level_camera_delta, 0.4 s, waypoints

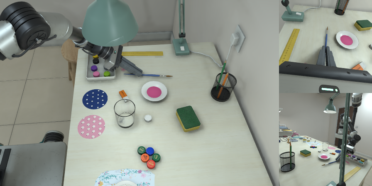R -1 806 759, 77 64 -7, -9 0 -100, 5. Camera 824, 0 78 62, 100 0 0

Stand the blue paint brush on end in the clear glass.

R498451488500500500495
